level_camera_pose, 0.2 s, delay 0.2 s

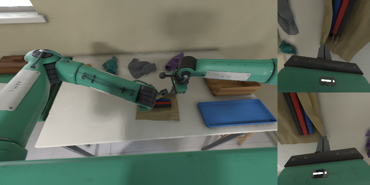R 198 530 405, -2 99 15, -11 -15 98, 2. L 14 525 347, -7 86 51, 10 52 -85, 2. Head -3 53. Camera 571, 0 80 60, 100 0 0
R550632351498599515489485598002 L503631337493586551510552415002 E500500

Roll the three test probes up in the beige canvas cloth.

R550633353497596529489471595000 L503630349496594535511535407000
